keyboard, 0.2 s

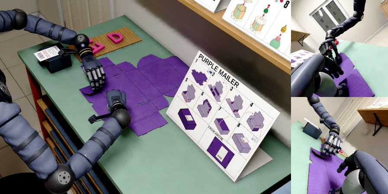R -147 1129 1223, -11 82 56, -16 -57 81, 30, tips 14 10 126, 15 66 125, 6 44 75, -10 40 66, -22 39 59. L -234 1145 1353, 20 86 -47, -34 51 79, 22, tips 15 -30 124, 21 -66 125, 4 -66 126, -12 -67 122, -28 -69 109. Base. Camera 1182, 0 67 75, 100 1 0

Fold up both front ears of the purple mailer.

R> d17 r9 s31 x13 thumb 1 17 -1 L> d1 f10 s2 thumb 0 1 0
